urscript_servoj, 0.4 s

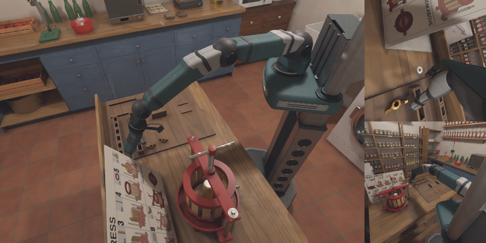R joints -34 76 44 37 -35, 668 400 53, 9 -36 -93, 44 85 -28, 54, tips 15 -1 125, 15 94 126, 6 43 74. Torso joints 753. Base. Camera 330 877 774, 18 -68 -71, -98 -21 -5
servoj([-0.5924, 1.3211, 0.7620, 0.6385, -0.6173])
rq_move(111)
set_thumb([0.015, -0.001, 0.125])
set_index([0.015, 0.094, 0.126])
set_middle([0.006, 0.043, 0.074])
set_torso([0.753])
set_base([0.000, 0.000, 0.0000])

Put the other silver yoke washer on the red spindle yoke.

servoj([-0.6002, 1.2966, 0.8374, 0.4714, -0.3497])
rq_move(151)
set_thumb([0.016, 0.008, 0.118])
set_index([0.016, 0.077, 0.107])
set_middle([0.006, 0.044, 0.074])
set_base([0.000, 0.000, -0.0001])
